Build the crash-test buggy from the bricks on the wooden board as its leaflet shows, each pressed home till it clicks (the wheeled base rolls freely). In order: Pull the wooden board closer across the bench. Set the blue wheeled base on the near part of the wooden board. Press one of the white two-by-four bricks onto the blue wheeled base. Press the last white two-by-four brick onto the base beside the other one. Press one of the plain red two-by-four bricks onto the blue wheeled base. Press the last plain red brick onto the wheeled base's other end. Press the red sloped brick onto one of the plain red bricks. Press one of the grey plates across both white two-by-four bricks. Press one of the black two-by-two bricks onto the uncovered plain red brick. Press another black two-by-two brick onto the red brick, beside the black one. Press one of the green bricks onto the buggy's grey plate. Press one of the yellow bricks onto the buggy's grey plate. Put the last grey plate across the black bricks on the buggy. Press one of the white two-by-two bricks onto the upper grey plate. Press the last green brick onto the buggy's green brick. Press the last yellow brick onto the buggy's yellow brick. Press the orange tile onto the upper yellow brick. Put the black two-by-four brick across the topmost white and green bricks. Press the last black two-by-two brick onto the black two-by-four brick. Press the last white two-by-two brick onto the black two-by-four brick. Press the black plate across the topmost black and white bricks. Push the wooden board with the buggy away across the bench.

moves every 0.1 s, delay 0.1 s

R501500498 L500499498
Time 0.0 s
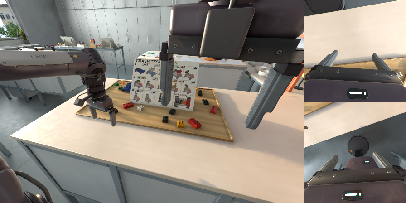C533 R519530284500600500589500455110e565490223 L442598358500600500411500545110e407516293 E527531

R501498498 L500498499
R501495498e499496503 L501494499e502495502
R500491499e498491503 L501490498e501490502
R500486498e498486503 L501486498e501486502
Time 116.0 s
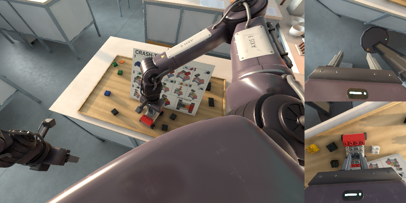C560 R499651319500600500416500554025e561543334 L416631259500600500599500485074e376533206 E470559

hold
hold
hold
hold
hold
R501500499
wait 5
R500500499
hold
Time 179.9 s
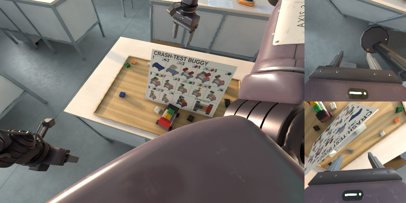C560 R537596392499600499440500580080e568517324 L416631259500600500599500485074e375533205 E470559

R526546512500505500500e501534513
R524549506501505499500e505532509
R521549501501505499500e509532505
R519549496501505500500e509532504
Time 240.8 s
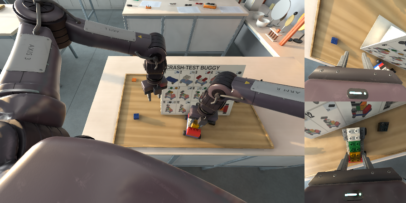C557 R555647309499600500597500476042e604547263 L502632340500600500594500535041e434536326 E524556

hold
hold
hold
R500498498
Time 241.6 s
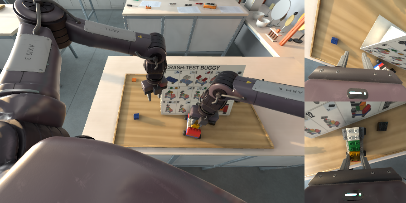C557 R555646309499600500597501476031e604546262 L502632340500600500594500535041e434536326 E524556

hold
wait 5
R499499497
R499498496500501500500
R500499498
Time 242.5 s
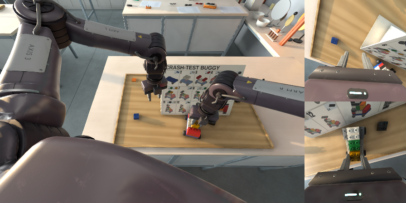C557 R555646309499600500597501476031e604546262 L502632340500600500594500535041e434536326 E524556

R501501500
hold
R500501500
R500501500
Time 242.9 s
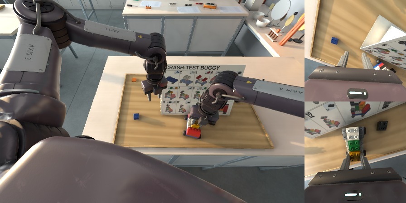C557 R555646309499600500597500475031e604546262 L502632340500600500594500535041e434536326 E524556

R500502499e498499502
R500504498e498500502
R499506499e497503503
R500508498
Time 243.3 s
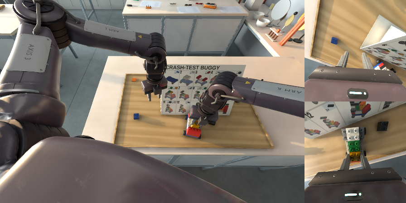C557 R555647309500600500597500475031e604546263 L502632340500600500594500535041e434536326 E524556

R499509498500500500500
R500508498
hold
hold
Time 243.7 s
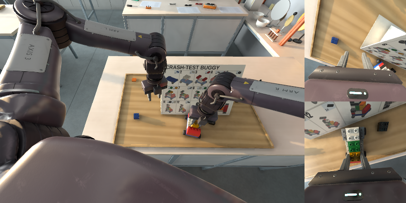C557 R555648310500600500597500475031e603546264 L502632340500600500594500535041e434536326 E524556

hold
hold
R499508497
R499506497
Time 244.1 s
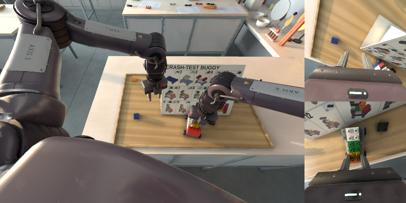C557 R555648310500600500597500475031e603546264 L502632340500600500594500535041e434536326 E524556

R499503498
R499501498500500500511
R499500498
hold
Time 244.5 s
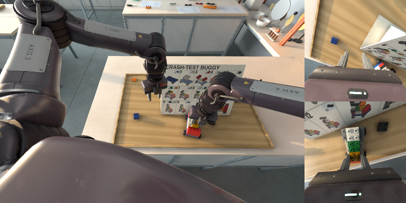C557 R555647310500600500597500475031e603546263 L502632340500600500594500535041e434536326 E524556

hold
R500499498
hold
hold
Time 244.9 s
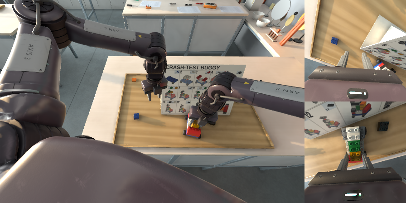C557 R555647309500600500597500475042e603546263 L502632340500600500594500535041e434536326 E524556

R500500499
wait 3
R500489498
R502479497500499500500
R506475494500496500500
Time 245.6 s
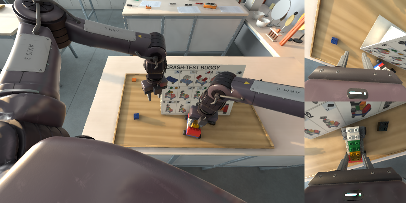C557 R555646309500600500597500475042e604546263 L502632340500600500594500535041e434536325 E524556

R510477490500493500500
R516483486500489500500e513486484
R521488482500485500500e514488481
R522491481500484500500e515491479
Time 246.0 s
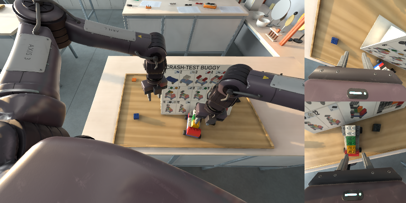C557 R560636306500600501599500486042e608540257 L502632340500600500594500535041e434536326 E524556

R521492482500485500500
R518494484499487500500
R513495488499490500500
R509496491500493500500
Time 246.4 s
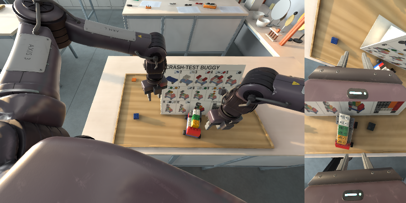C557 R568633299500600500600500509042e614536248 L501632340500600500594500535041e434536326 E524556

R506497494500495500500
hold
R500499498
hold
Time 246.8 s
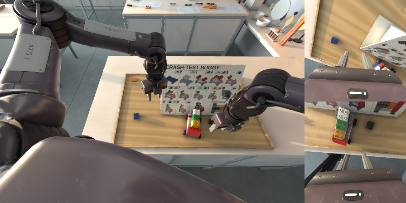C557 R571632296499600500599501516042e617536244 L501632340500600500594500535041e434536326 E524556

hold
B500500499
B497504492
B493512478
B489521462
B485527449
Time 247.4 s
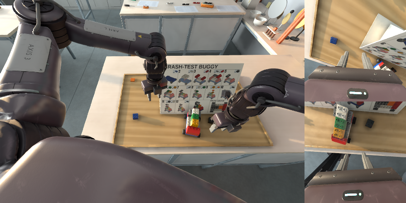C557 R571632296499600500599501516042e615535244 L501632339500600500594500535041e432535325 E524556

B482532439
B481536433
B481537432
B482535434
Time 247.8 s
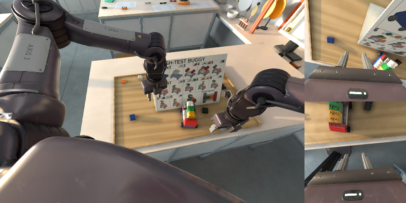C557 R571632296500600500599500516042e616535244 L501632340500600500594500535041e433536326 E524556

B483532440
B486526450
B490519464
B494511479
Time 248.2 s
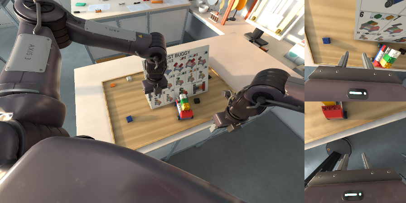C557 R572632296500600500599500516042e617536244 L502632340500600500594500535041e435536326 E524556

hold
hold
hold
hold
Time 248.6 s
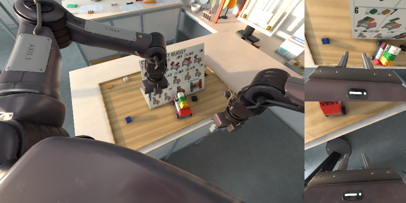C557 R572632296500600500599500516042e617536244 L502632340500600500594500535041e435536326 E524556

hold
hold
hold
hold
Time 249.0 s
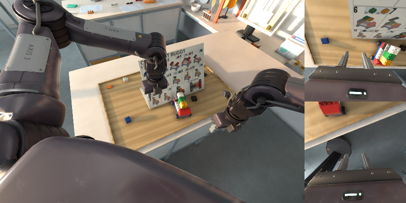C557 R571632296500600500599500516042e617535244 L501632340500600500594500535041e434536326 E524556

hold
hold
L488500501500500500506
L473500504
